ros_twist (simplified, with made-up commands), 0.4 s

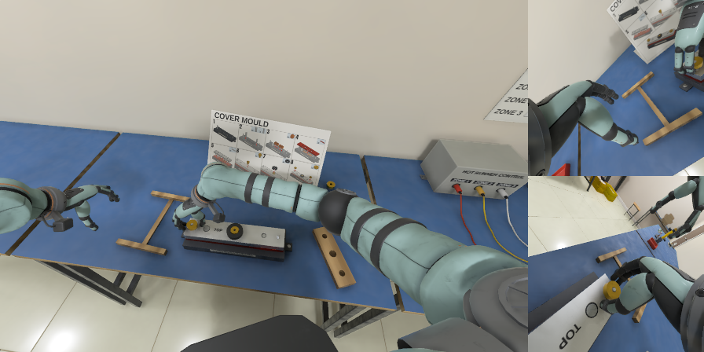R 468 82 73, 0 0 -100, 17 98 -1, 37, tips 12 15 104, 20 65 105, 5 64 105. L 500 275 172, 1 -7 -100, -92 39 -4, 70, tips 13 2 104, 20 -81 105, 5 -81 106. Base. Head -16 45. Camera 99 -21 649, 64 -19 -74, -27 -96 2

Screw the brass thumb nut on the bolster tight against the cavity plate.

right_twist: {linear: {x: 0.000, y: -0.001, z: 0.002}, angular: {x: 0.01, y: 0.00, z: 1.02}}
right_gripper: {position: 0.037}
right_thumb: {thumb_x: 0.000, thumb_y: 0.000, thumb_z: 0.000}
right_index: {index_x: 0.000, index_y: 0.000, index_z: 0.000}
right_middle: {middle_x: 0.000, middle_y: 0.000, middle_z: 0.000}
left_twist: {linear: {x: 0.000, y: 0.000, z: 0.000}, angular: {x: 0.00, y: 0.00, z: 0.00}}
left_gripper: {position: 0.070}
left_thumb: {thumb_x: 0.000, thumb_y: 0.000, thumb_z: 0.000}
left_index: {index_x: 0.000, index_y: 0.000, index_z: 0.000}
left_middle: {middle_x: 0.000, middle_y: 0.000, middle_z: 0.000}
cmd_vel: {linear: {x: 0.000, y: 0.000}, angular: {z: 0.000}}
head: {pan: 0.00, tilt: 0.00}
